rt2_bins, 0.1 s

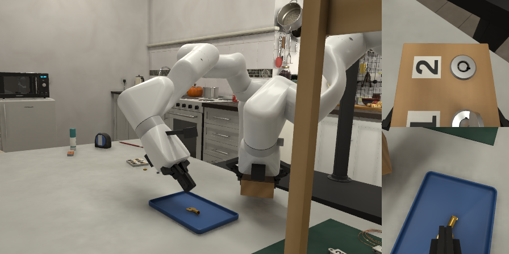R 663 -48 75, -19 66 -73, 96 28 0, 0. L 469 24 61, -52 -37 -77, -58 81 0, 80. Camera 1143 513 325, -65 -74 -15, -75 66 3

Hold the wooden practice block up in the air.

0 127 127 128 128 128 122 212 128 128 128 128 128 128 55
